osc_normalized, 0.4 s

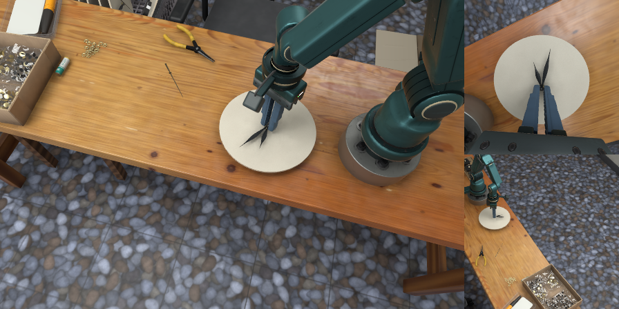R 225 12 760, 0 0 -100, 88 -47 0, 8. Camera 229 371 1293, 8 -45 -89, -97 -25 4

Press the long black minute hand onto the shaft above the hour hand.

[0.000, 0.000, -0.019, 0.004, -0.005, 0.003, 0.78]
